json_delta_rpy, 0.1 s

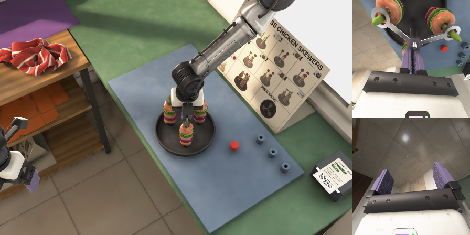R 598 19 395, 0 0 -100, 0 100 0, 94. L 215 378 175, 0 0 -100, -16 99 0, 7. Base. Camera 917 436 1219, -54 -7 -84, -13 99 0

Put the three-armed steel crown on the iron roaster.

{"left": {"position": {"x": 0.0, "y": -0.1, "z": -0.5}, "rotation": {"roll": 0.0, "pitch": 0.0, "yaw": 0.2}, "grip": 0.27}}
